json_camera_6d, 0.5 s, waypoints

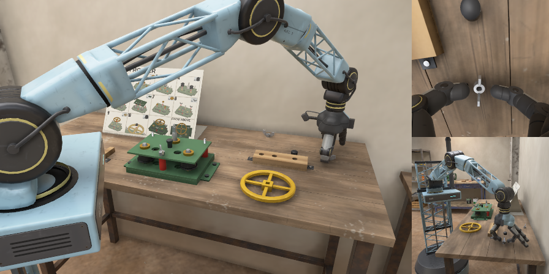R 428 70 1063, 2 92 40, 51 -36 79, 32, tips 0 -29 158, 30 125 157, 0 26 160, -30 125 157. Base. Camera 510, -1 -92 -40
{"arm": {"position": [0.428, 0.070, 1.063], "rotation": [-0.862, -0.185, 0.471, 0.506, -0.356, 0.786], "gripper": 0.032, "thumb": [0.000, -0.029, 0.158], "index": [0.030, 0.125, 0.157], "middle": [0.000, 0.026, 0.160], "ring": [-0.030, 0.125, 0.157]}, "base": [0.000, 0.000, 0.000]}

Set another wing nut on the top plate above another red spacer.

{"arm": {"position": [0.428, 0.070, 1.063], "rotation": [-0.854, -0.190, 0.484, 0.519, -0.354, 0.778], "gripper": 0.019, "thumb": [0.000, -0.023, 0.158], "index": [0.030, 0.124, 0.157], "middle": [0.000, 0.019, 0.160], "ring": [-0.030, 0.125, 0.156]}, "base": [0.000, 0.000, 0.000]}
